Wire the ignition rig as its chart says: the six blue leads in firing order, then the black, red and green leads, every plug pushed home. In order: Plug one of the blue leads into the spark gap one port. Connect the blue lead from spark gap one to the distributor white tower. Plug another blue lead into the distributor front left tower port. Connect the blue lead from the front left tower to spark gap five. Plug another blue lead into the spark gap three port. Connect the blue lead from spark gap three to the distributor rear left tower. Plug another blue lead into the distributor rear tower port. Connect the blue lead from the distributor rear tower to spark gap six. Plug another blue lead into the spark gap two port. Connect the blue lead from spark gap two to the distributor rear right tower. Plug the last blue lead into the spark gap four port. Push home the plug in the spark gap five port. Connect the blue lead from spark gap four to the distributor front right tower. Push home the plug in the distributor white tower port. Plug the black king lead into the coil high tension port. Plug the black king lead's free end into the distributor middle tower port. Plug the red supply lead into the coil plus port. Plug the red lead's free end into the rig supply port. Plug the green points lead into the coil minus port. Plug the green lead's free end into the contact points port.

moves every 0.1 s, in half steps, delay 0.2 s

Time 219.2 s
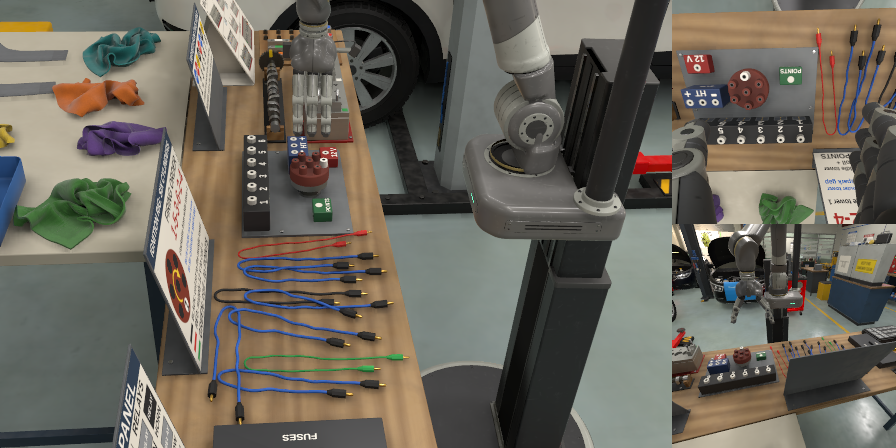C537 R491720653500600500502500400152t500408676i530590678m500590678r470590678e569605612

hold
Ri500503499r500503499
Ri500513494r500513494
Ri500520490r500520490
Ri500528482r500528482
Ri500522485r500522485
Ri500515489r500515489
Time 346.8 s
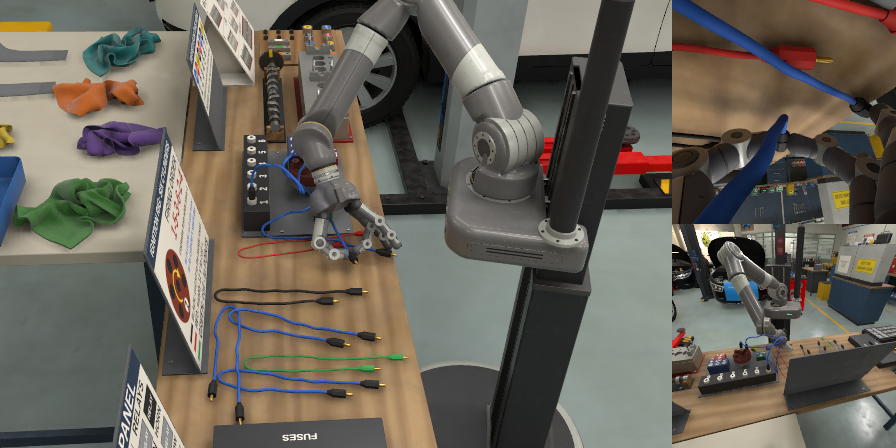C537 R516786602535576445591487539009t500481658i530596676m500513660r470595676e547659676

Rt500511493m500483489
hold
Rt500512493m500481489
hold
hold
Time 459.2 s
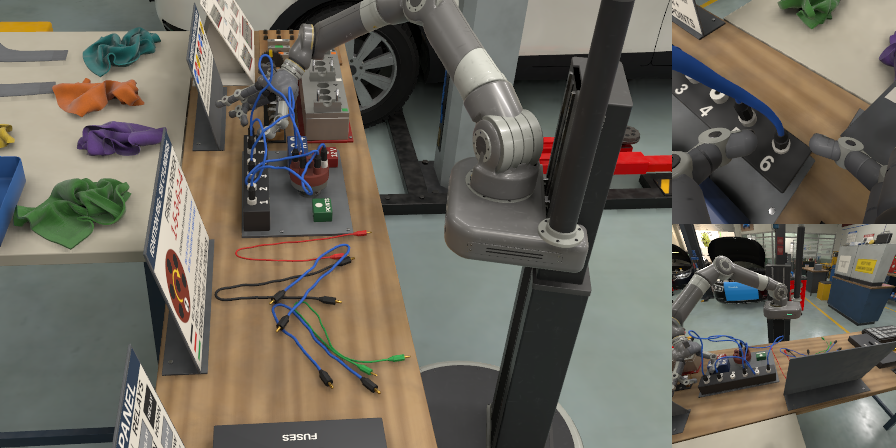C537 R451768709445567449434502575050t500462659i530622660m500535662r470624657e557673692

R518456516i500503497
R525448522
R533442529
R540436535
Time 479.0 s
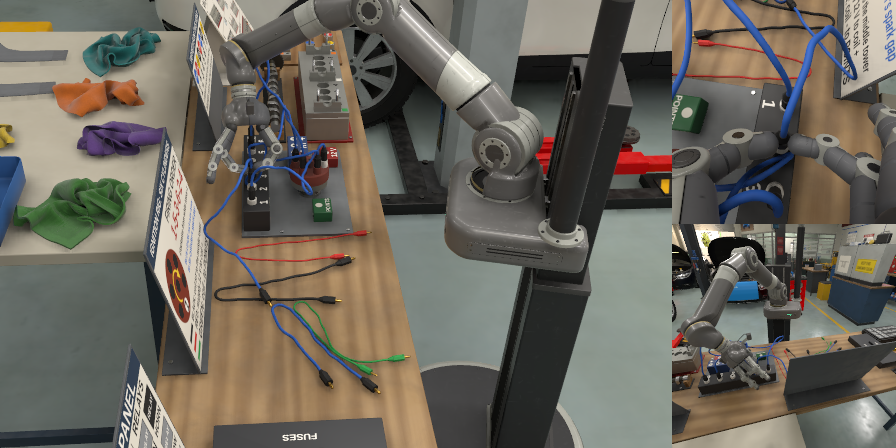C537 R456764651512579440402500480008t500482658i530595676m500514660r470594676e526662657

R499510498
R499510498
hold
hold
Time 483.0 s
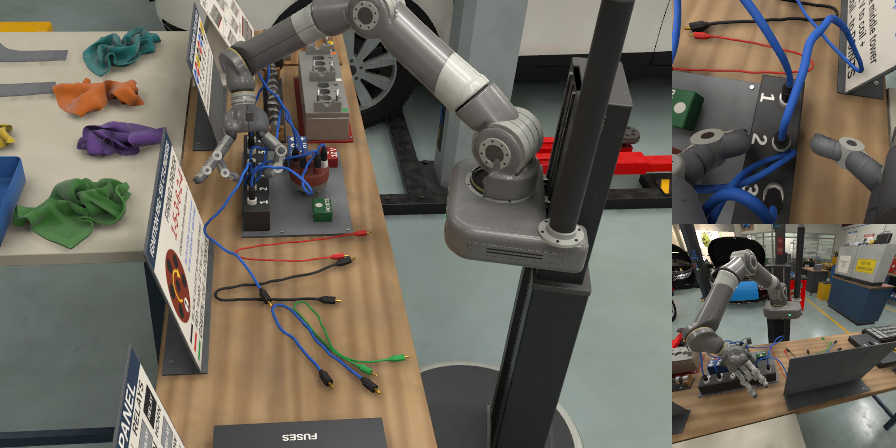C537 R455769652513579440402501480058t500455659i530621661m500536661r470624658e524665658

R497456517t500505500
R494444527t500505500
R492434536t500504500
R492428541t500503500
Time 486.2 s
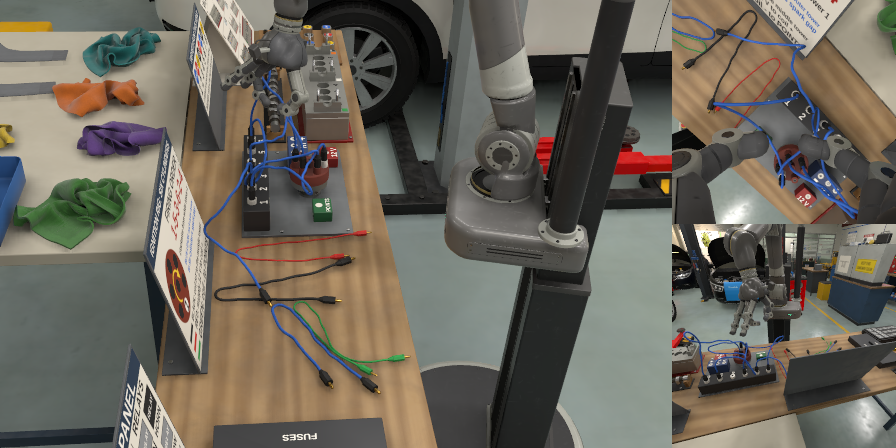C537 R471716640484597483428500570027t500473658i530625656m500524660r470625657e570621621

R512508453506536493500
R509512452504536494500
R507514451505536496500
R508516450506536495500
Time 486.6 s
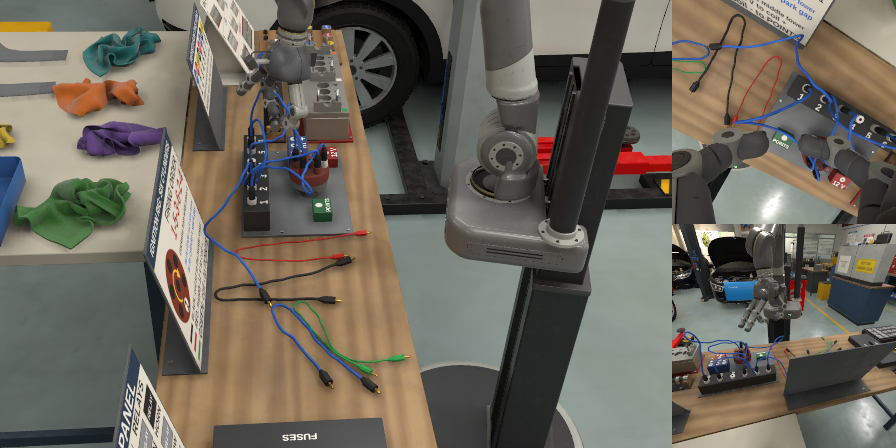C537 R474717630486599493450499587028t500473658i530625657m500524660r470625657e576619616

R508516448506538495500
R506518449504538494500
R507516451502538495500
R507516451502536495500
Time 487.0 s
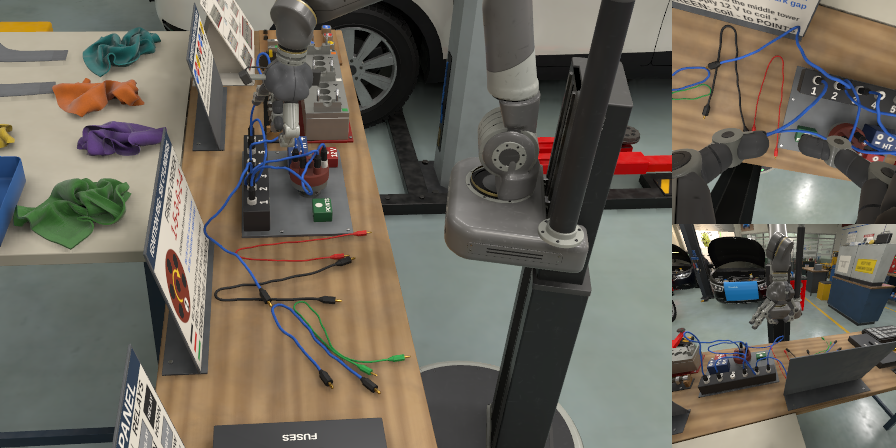C537 R476720619489599501477497597028t500473658i530625657m500524660r470625657e577619614

R507516451503536492500
R507516451503536492500
R505516452501536493500
R505518452501538493500
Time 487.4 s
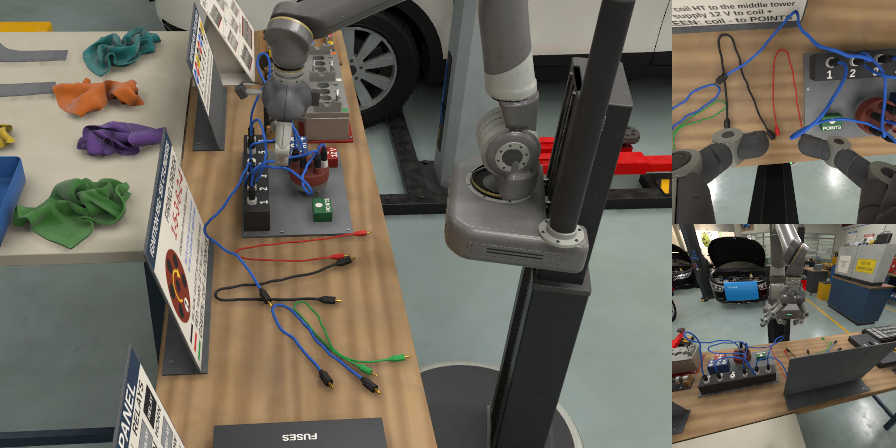C537 R478724609495600505505495600028t500473658i530625657m500524660r470625657e574620612

R503522453501538493500
R498534451502536495500
R492542449502536495500
R488550448502536495500
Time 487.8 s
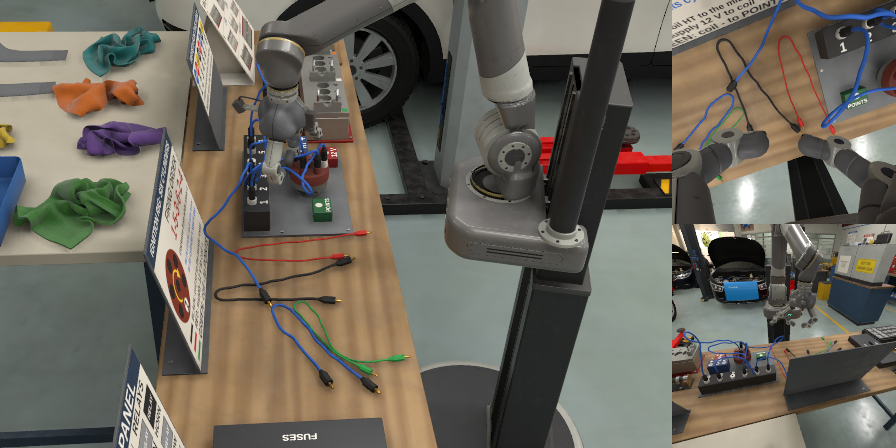C537 R479729598502600507533493594028t500473658i530625657m500524660r470625657e568621609

R483554448504538494500
R483554448504538494500
R483554448502536495500
R484554450500536496500
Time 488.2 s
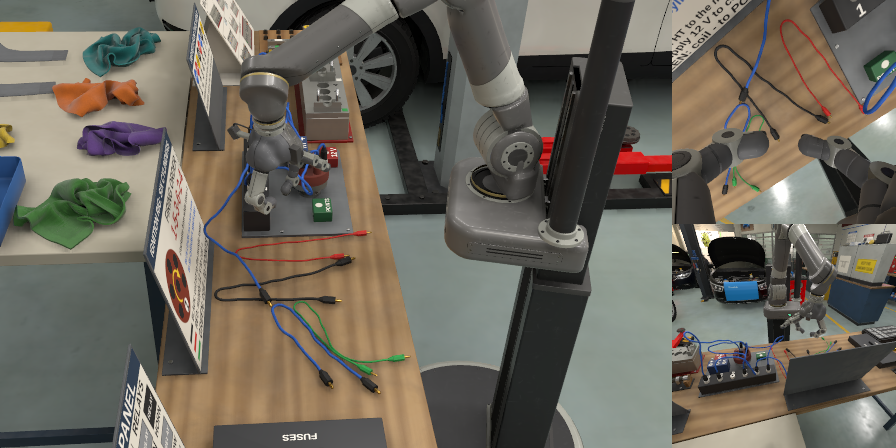C537 R476740586509599509558488580028t500473658i530625657m500524660r470625657e556625605

R483556453500536496500
R484560455500532496500
R485564463500526496500
R484566474501518497500
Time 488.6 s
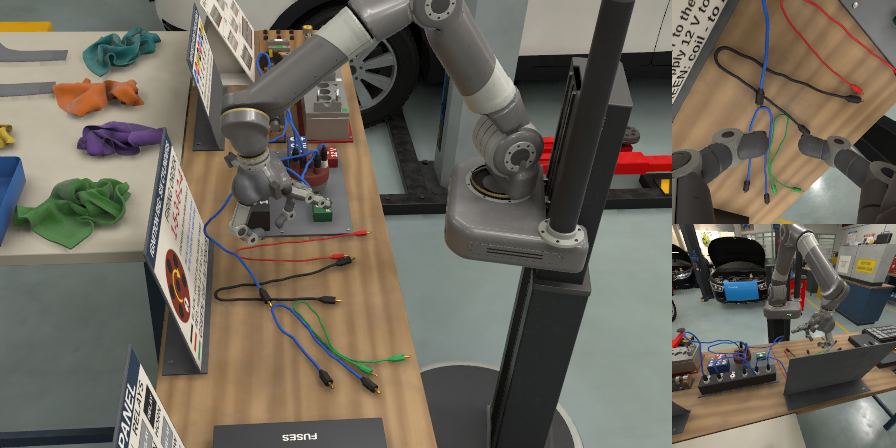C537 R473752575516599507578483561028t500473658i530625657m500524660r470625657e544633599

R486566482501512497500
R491554489499508498500
R493536494500504500500
R497514499
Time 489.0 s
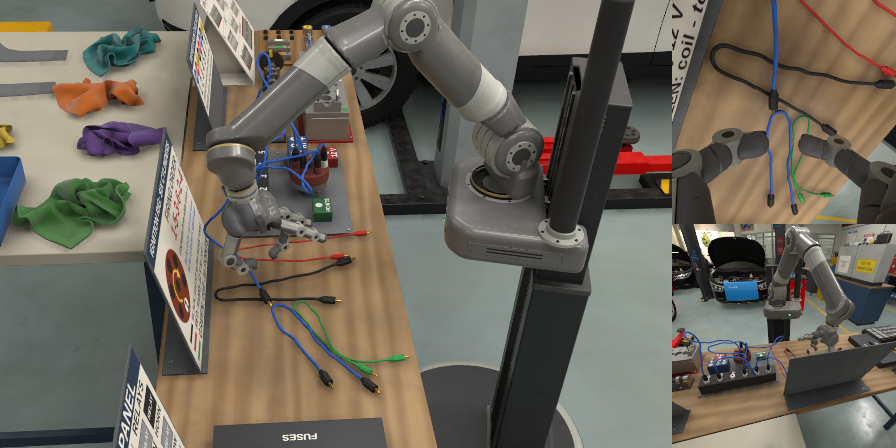C537 R470767570520598506584480550028t500473658i530625657m500524660r470625657e533641593

R500504500
hold
hold
hold
R501506502494502496500
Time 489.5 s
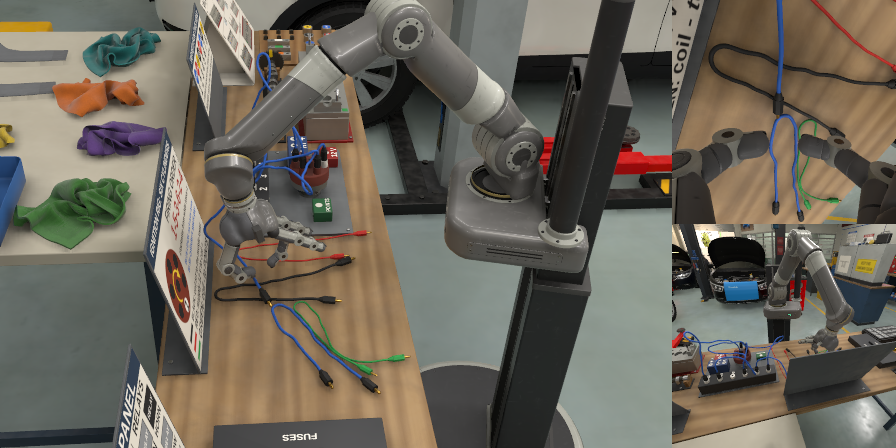C537 R469770569520598506585480549028t500473658i530625657m500524660r470625657e530644592

R500516504488504492500
R497530508480506489500
R498540510474506485500
R499544512471506484500
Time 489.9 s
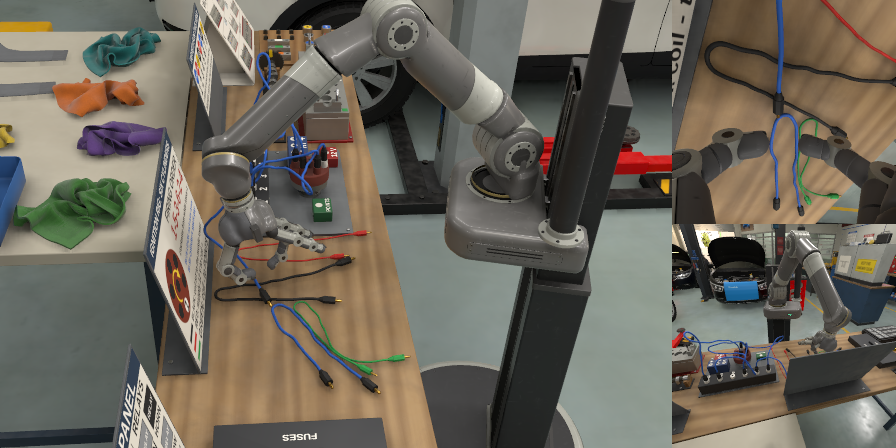C537 R469772569524597499585480549028t500473658i530625657m500524660r470625657e528645594

R499544512471506484500
R499544512477506488500
R499542512483504492500
R501536508489502496500
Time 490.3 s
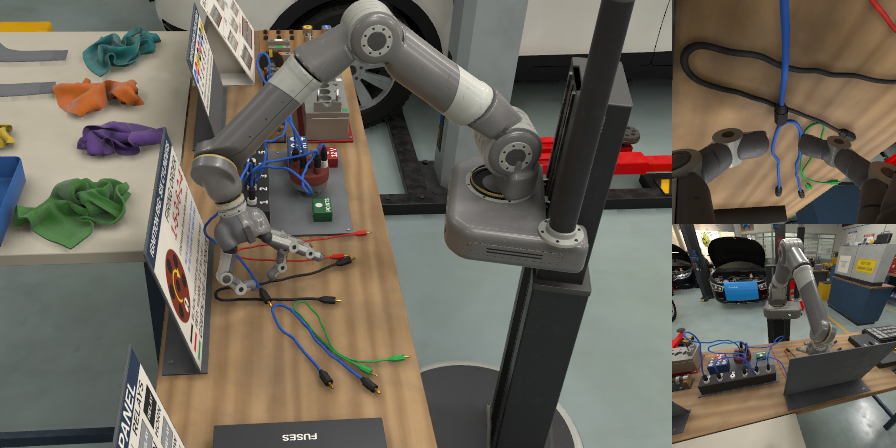C537 R469782571534592479585479549028t500473658i530625657m500524660r470625657e519653603

R502528505
R502516504
R501510502
hold
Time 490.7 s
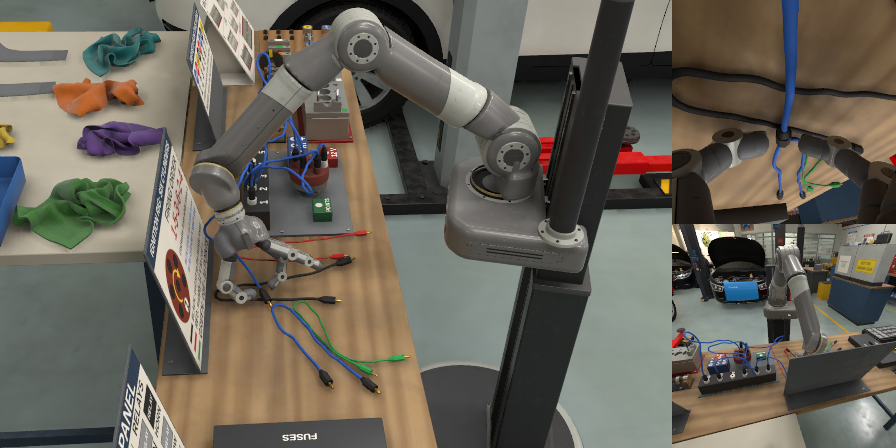C537 R469789573536589473585480549028t500473658i530625657m500524660r470625657e514660608

hold
hold
Rt500504500m500496500
Rt500505500
R501500502t500505500m500495500
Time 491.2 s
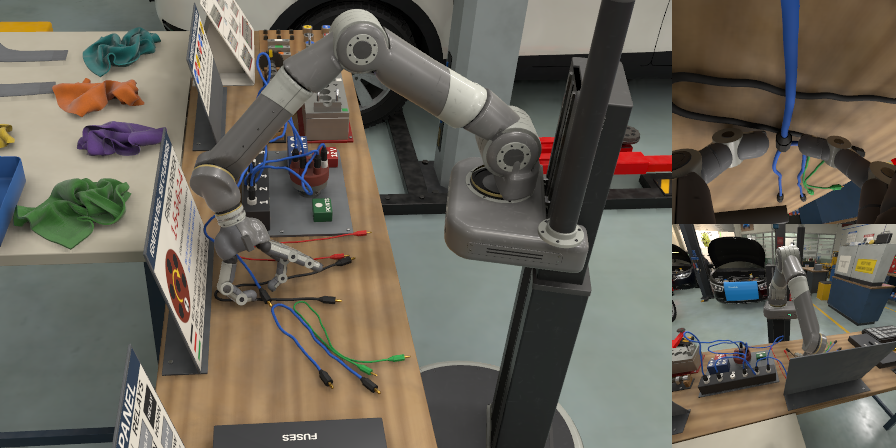C537 R469790573536589473585480549027t500473658i530625657m500524660r470625657e514660608

Rt500504500m500495500
Rt500503500m500496500
Rt500503500m500496500
Rt500503500m500496500
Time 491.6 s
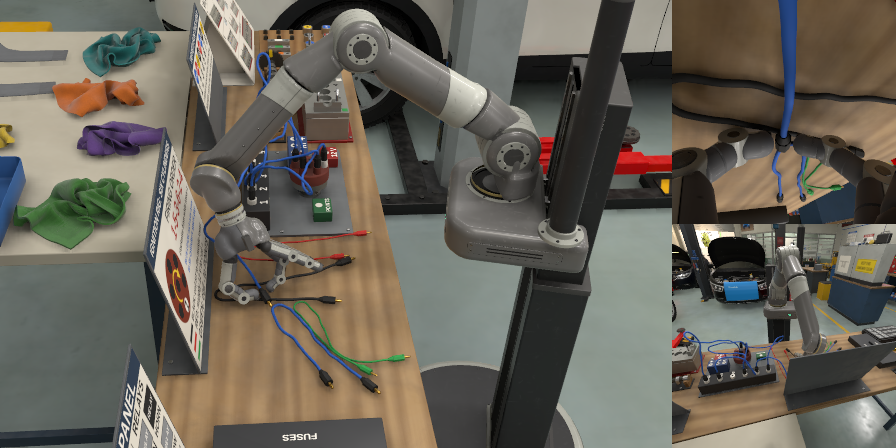C537 R469790573536589473585480549017t500478658i530625657m500518660r470625657e514660608

Rt500504500m500496501
Rt500501498i500499501m500496498r500499501
Rt500507495i500494505m500488492r500495504
Rt500512492i500493506m500479486r500493506
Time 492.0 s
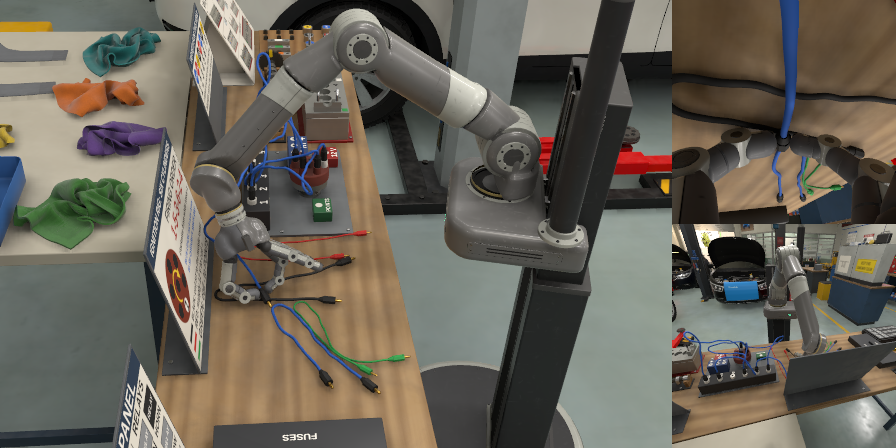C537 R469790573536589473585480549012t500481658i530625657m500516661r470625657e514660608

Rt500514492i500493506m500478486r500493506
Rt500515492i500492506m500477486r500492506
R499494498i500492506r500492506
R499490498i500492506r500492506
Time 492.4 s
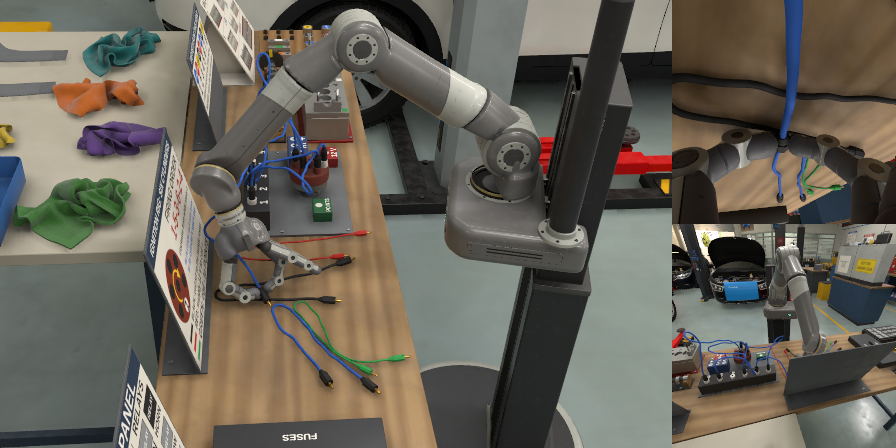C537 R469790573536589473585480549009t500481657i530618662m500514659r470618662e514660608

R499484498i500492505r500492505
R501480497i500492505m500476485r500492505
R500478496i500492505r500493504
R500478496i500492505r500492504
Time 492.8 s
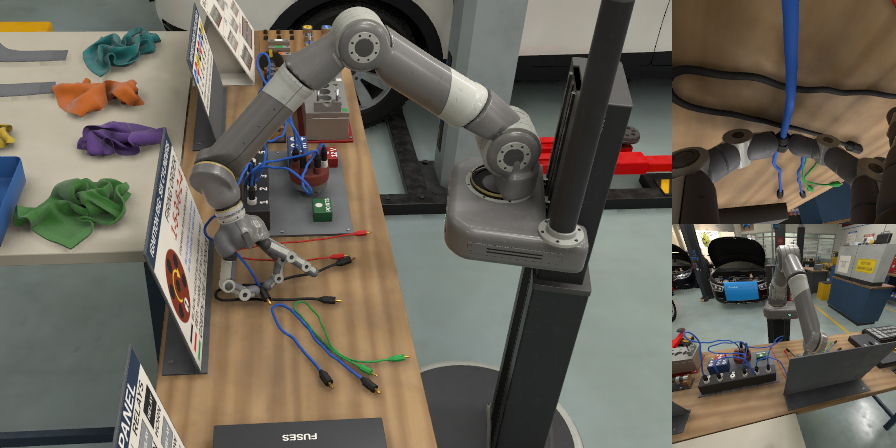C537 R469787573536589473585480549009t500482657i530608669m500514659r470608670e514659608

R499486498
Ri500497502r500494503
Ri500499500r500494503
hold
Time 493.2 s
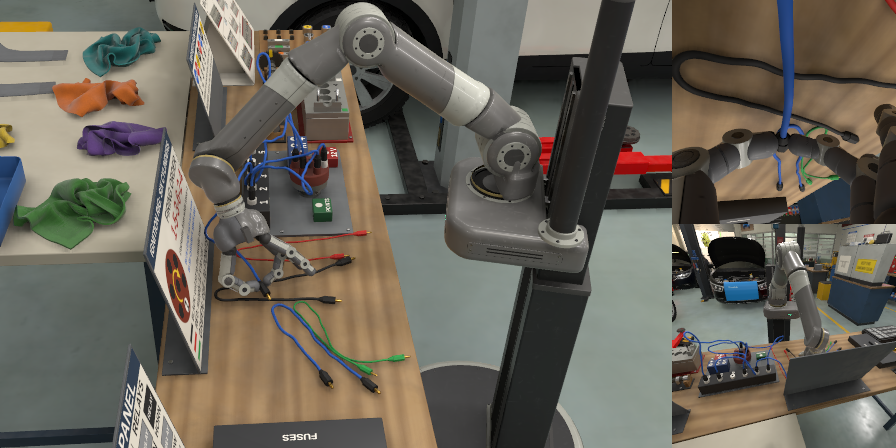C537 R469784572536589473585480549009t500482657i530600675m500514660r470600674e516657607

R501498502
R503488503501500502500i500498501
R505474506502498504500e517478508
R511452510501494506500i500497501
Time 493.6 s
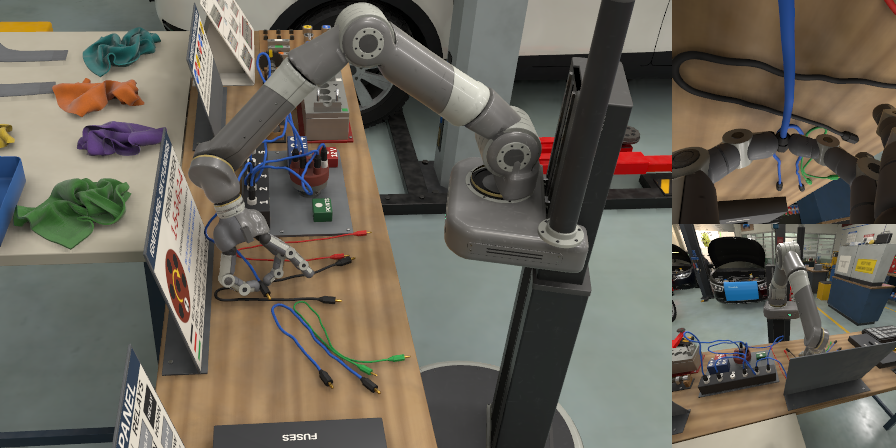C537 R469783572536589473585480549009t500482657i530599674m500514660r470595676e516657608

R514432516500494511500
R518418520503492512500
R520412526503488512500i500498501
R520412535504484514500
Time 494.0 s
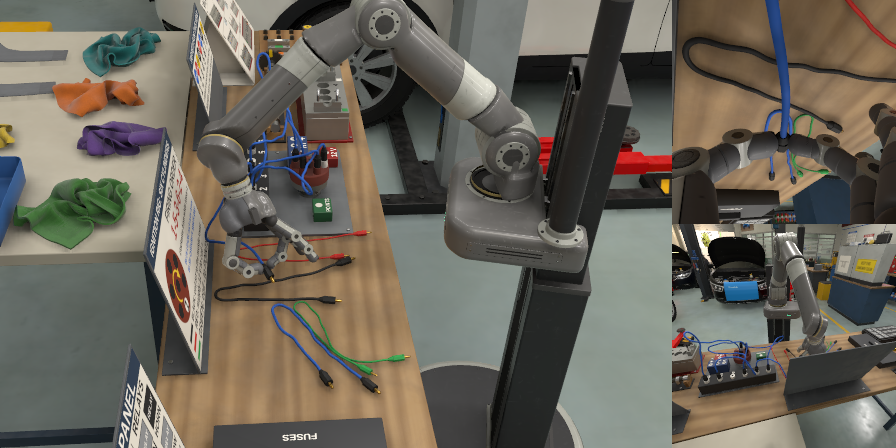C537 R471772575531592475584485552009t500482657i530596676m500514660r470595676e523648609

R520412544507480515500
R519412553508478514500
R520412559508476514500
R520414563509474516500
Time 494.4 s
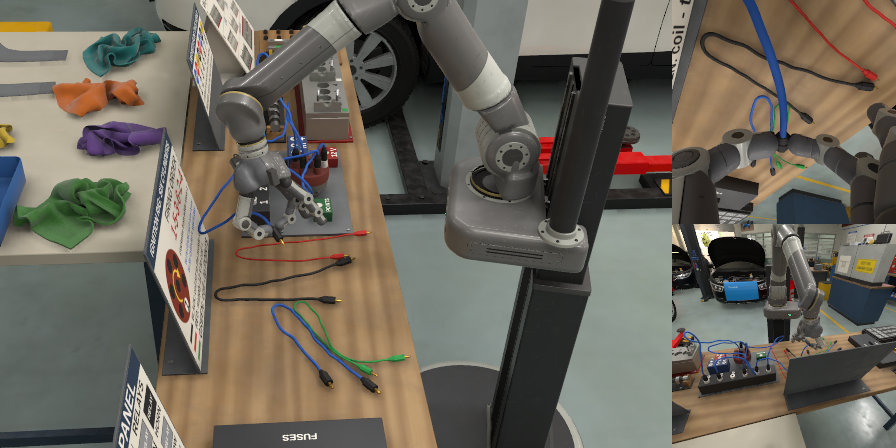C537 R475752583523596482578493562009t500482657i530594677m500514660r470595676e539634611

R520414563509474516500
R522418563508474514500
R519428562507472515500
R518444560506472513500
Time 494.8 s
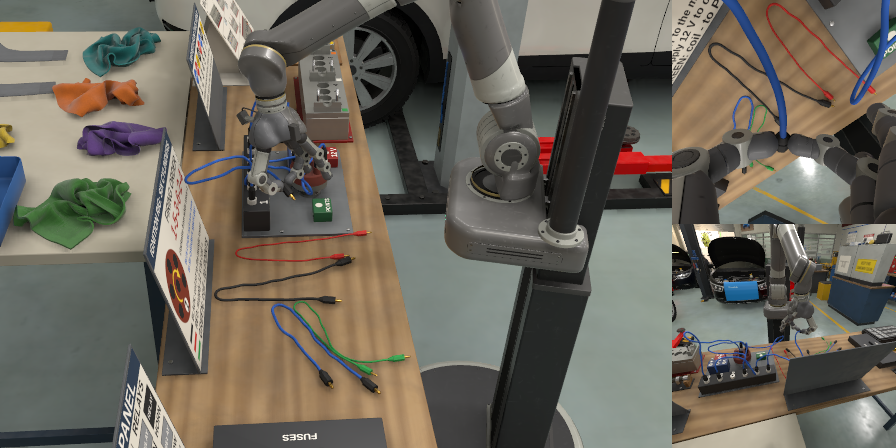C537 R480733597513599491566498575009t500482657i530594677m500514660r470595676e558624612

R517458558507472510500
R517468558507470510500
R516472556507470510500
R519474557507470510500
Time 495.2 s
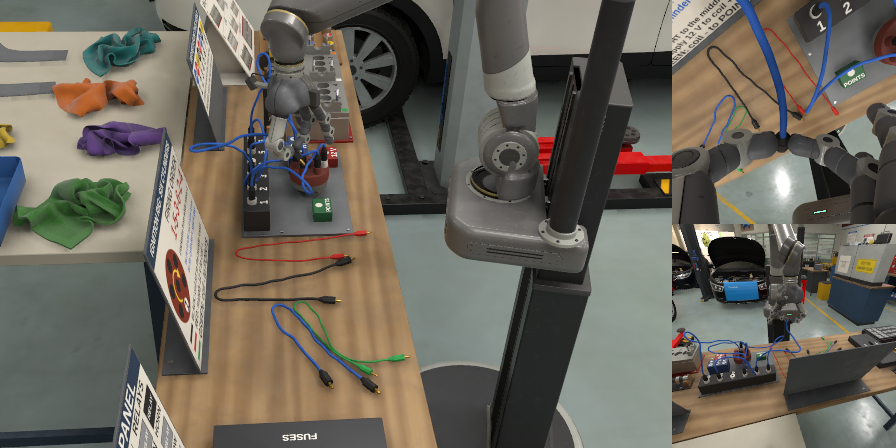C537 R483722610504600497548501588009t500482657i530594677m500514660r470595676e573620613

R518476555505470511500
R516476556504470509500
R517474558504470509500
R517476558503470512500
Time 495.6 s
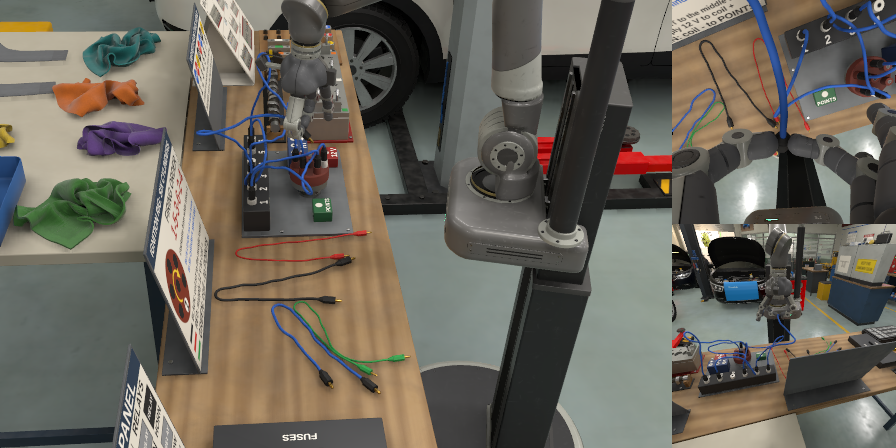C537 R487716623495600501526501597009t500482657i530594677m500514660r470595676e583618613

R519478557501470513500
R518484555501472513500
R518494555500472511500
R519502557500470511500
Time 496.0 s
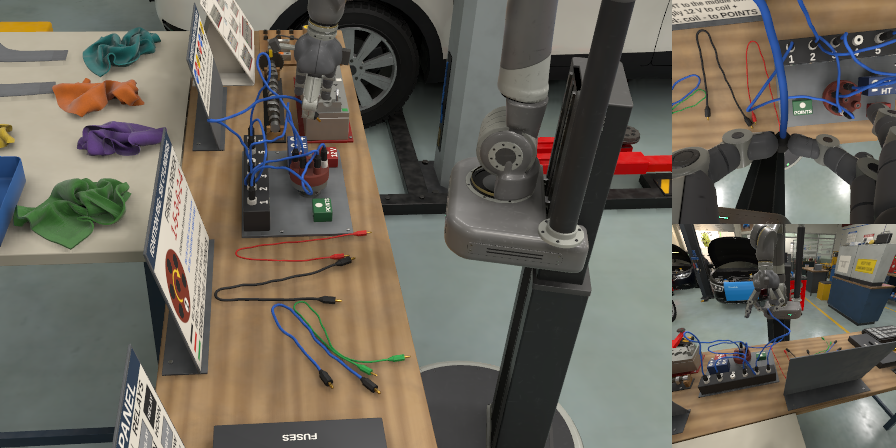C537 R491711636486599500503500600009t500482657i530594677m500514660r470595676e592618613

R519506557499470512500
R519506557499470512500
R519506557499470512500
R518508555497470512500
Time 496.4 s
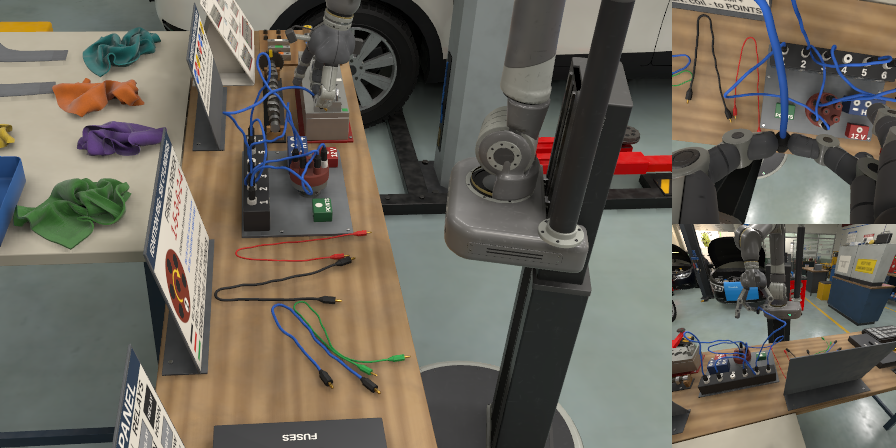C537 R495712648478597495480500598009t500482657i530594677m500514660r470595676e597618613

R518508555495470513500
R519508557494470511500
R519510557496470511500
R517510558494472511500
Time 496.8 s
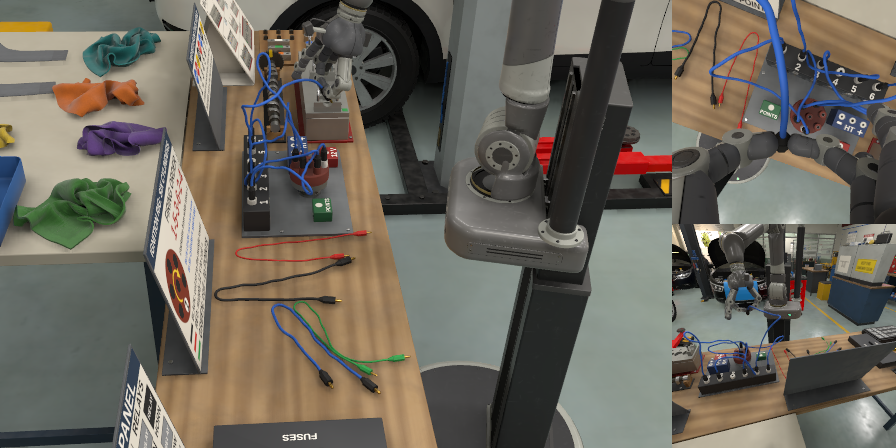C537 R498713660471595486457500590009t500482657i530594677m500514660r470595676e596618614

R516512556492472512500
R512522556490472513500
R508530556489474514500
R504538553487474515500
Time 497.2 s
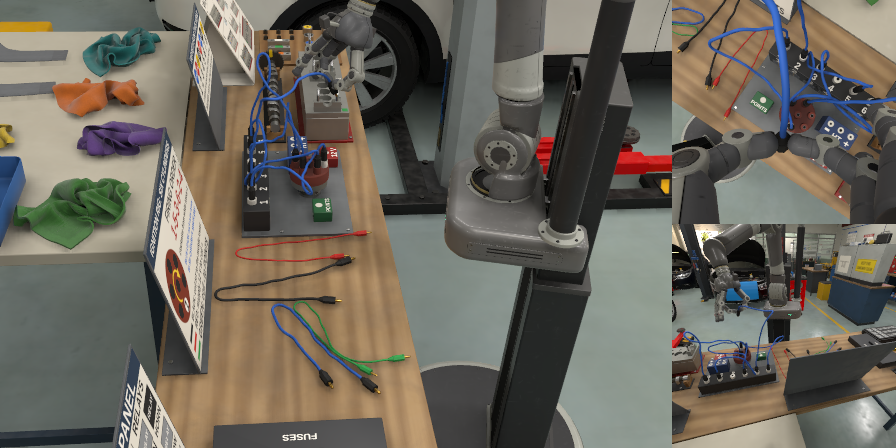C537 R502716672467591474438500579009t500482657i530594677m500514660r470595676e587618619

R503544551485476515500
R502546554484476514500
R500546555482476514500e436546592
R498548549482478514500
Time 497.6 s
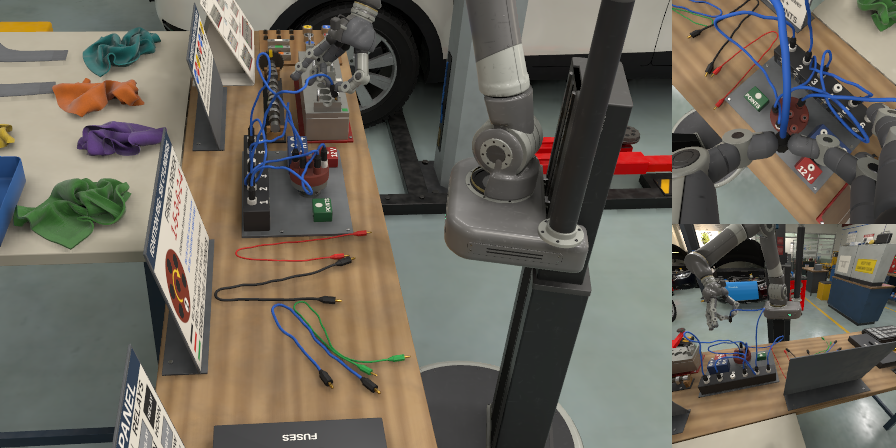C537 R503724684464583458424500565009t500482657i530594677m500514660r470595676e571622632

R495548544482478513500
R479550527483482512500
R465554509483486512500
R454554490485490511500t500514492m500476483
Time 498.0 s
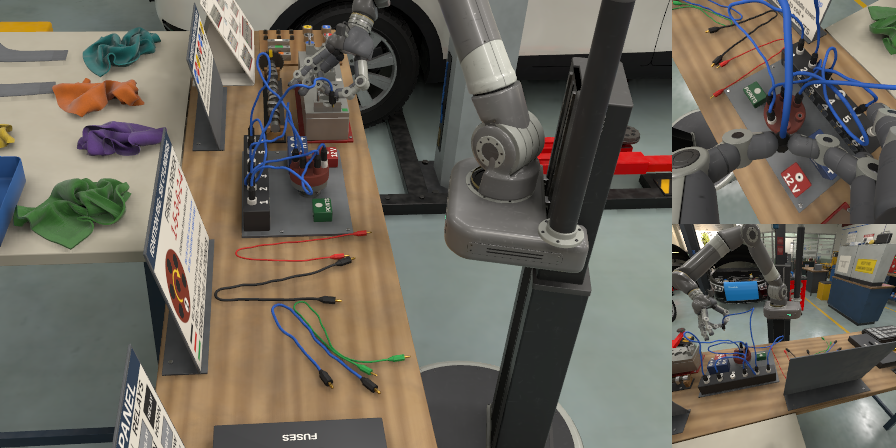C537 R502735694466573441414500551009t500482657i530594677m500514660r470595676e558634652

R451552478489492509500
R456546469494496505500t500516491m500475484
R463540466497498503500
R473534468499500503500
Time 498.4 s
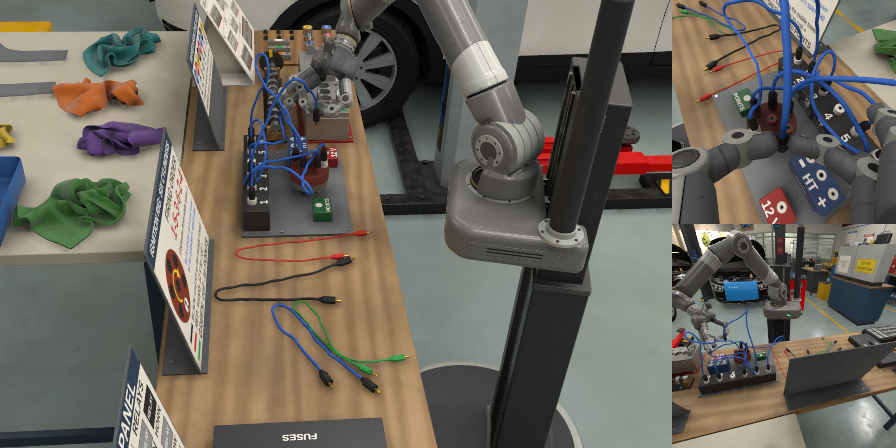C537 R492746691466564431410499543009t500482657i530594677m500514660r470595676e550645664

R481528471
R485522476
R487516482
R492510488
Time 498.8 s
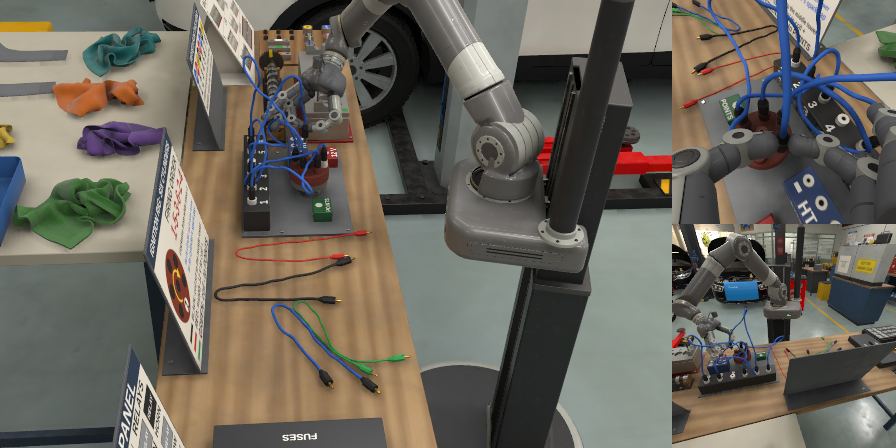C537 R486753684466563430410498543009t500482658i530594677m500514660r470595676e545648664

R495506494
hold
hold
hold
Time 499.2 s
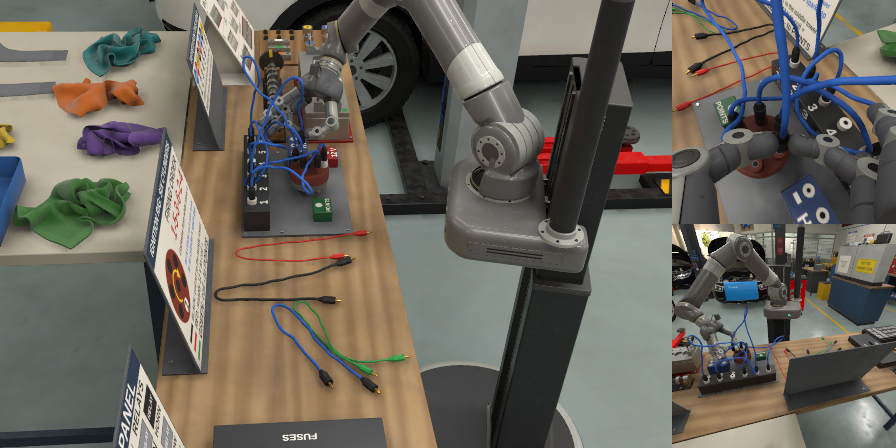C537 R484755682465563430410498543009t500482658i530594677m500514660r470595676e544649663

R502506499499506498500
R504514498498510496500
R502514499
R500512500
R500510500
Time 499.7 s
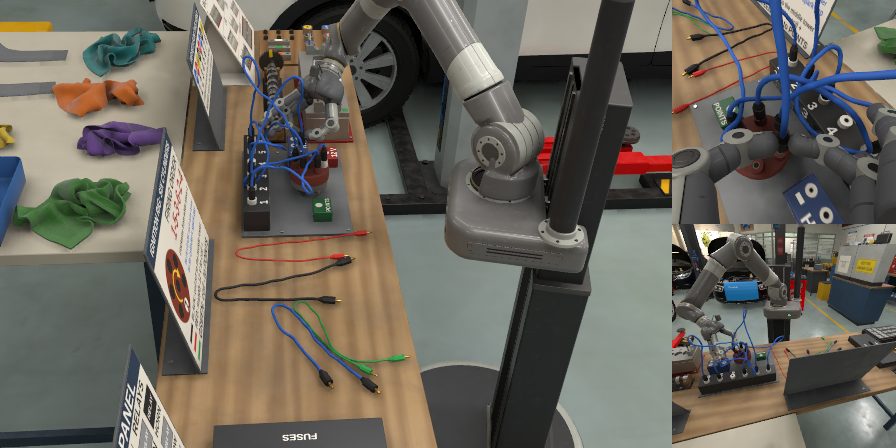C537 R485757682463563431412499547009t500482658i530594677m500514660r470595676e544649663

R500510500
R500512500
R500512500
hold
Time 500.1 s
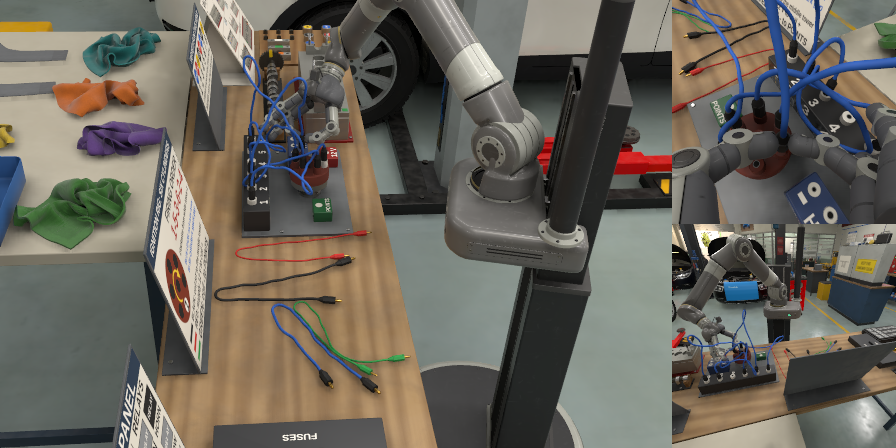C537 R485759682463563432412499547009t500482658i530593677m500514660r470595676e543650663

R500502500
hold
hold
R498508501
R497514499
